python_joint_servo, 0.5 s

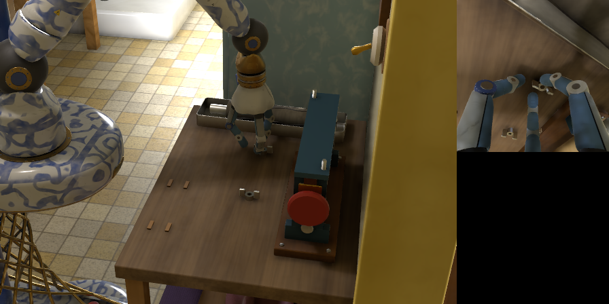R joints -28 36 -6 106 4 36 22, 490 185 26, 5 1 -100, 100 -3 5, 28, tips 0 -22 146, 19 11 147, -19 11 146. Torso joints 473. Base. Camera 726 -1081 840, -19 82 -55, 97 22 0
arm.servo_j([-0.491, 0.622, -0.099, 1.847, 0.074, 0.627, 0.384])
arm.gripper.move(0.028)
arm.move_thumb(0.000, -0.022, 0.146)
arm.move_index(0.019, 0.011, 0.147)
arm.move_middle(-0.019, 0.011, 0.146)
torso.move(0.473)
base.move(0.000, 0.000, 0.000)

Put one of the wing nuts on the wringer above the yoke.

arm.servo_j([-0.490, 0.633, -0.097, 1.847, 0.075, 0.616, 0.383])
arm.gripper.move(0.021)
arm.move_thumb(0.000, -0.018, 0.146)
arm.move_index(0.015, 0.009, 0.147)
arm.move_middle(-0.015, 0.009, 0.146)
